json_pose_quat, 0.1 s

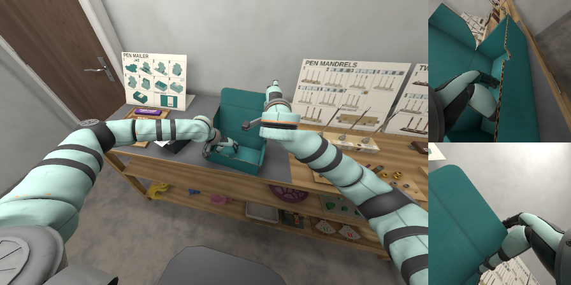R 606 -50 1082, 70 -10 -70, 71 8 70, 81, tips 13 -10 103, 17 89 104, 3 90 105. L 535 81 853, 9 3 -100, -49 87 -2, 79, tips 13 7 104, 18 -85 105, 4 -85 105. Base. Camera 147 21 1354, 65 19 -74, 24 -97 -3
{"right": {"position": [0.606, -0.050, 1.082], "rotation": [0.312, 0.640, 0.665, 0.226], "gripper": 0.081, "thumb": [0.013, -0.010, 0.103], "index": [0.017, 0.089, 0.104], "middle": [0.003, 0.090, 0.105]}, "left": {"position": [0.535, 0.081, 0.853], "rotation": [0.047, -0.254, 0.966, 0.002], "gripper": 0.079, "thumb": [0.013, 0.007, 0.104], "index": [0.018, -0.085, 0.105], "middle": [0.004, -0.085, 0.105]}, "base": [0.000, 0.000, 0.000]}

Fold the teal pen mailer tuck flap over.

{"right": {"position": [0.618, -0.030, 1.066], "rotation": [0.318, 0.637, 0.663, 0.232]}, "left": {"position": [0.534, 0.083, 0.845], "rotation": [0.045, -0.253, 0.966, 0.002], "gripper": 0.065, "thumb": [0.015, 0.003, 0.105], "middle": [0.005, -0.083, 0.105]}}
